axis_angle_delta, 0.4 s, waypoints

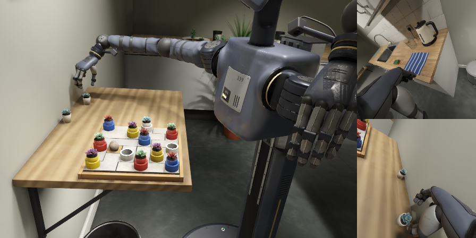R 526 -633 967, 9 -3 -100, 85 52 7, 54, tips 15 12 125, 24 81 125, 6 81 126, -10 40 66, -22 39 59. L 230 399 1190, 0 0 -100, -87 -50 0, 96, tips 15 12 123, 21 -106 124, 4 -106 125, -13 -107 122, -28 -104 102. Camera 591 691 1410, -35 -83 -43, -93 36 6

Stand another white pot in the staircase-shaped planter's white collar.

right position: 0.4 -1.0 -2.9; rotation: -0.90 -0.19 -0.39 0.6; gripper: 5.4; thumb: 0.0 -0.1 0.0; index: 0.0 -0.1 0.0; middle: 0.0 0.0 0.0; ring: 0.0 0.0 0.0; little: 0.0 0.0 0.0
left position: 0.0 0.0 0.0; rotation: -0.22 0.00 -0.98 0.1
